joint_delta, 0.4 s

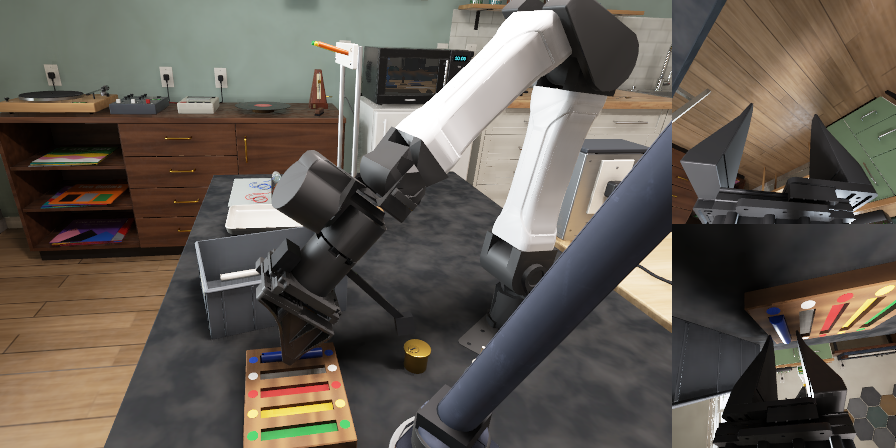R joints 64 -6 138 10 96 7, 219 -8 30, 37 51 -78, -81 58 -1, 30. L joints 1 24 73 82 90 -2, 397 295 127, 1 -1 -100, 5 100 -1, 75. Camera -97 252 381, 63 -66 -41, -72 -70 3

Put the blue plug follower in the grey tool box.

R500500501498498503479
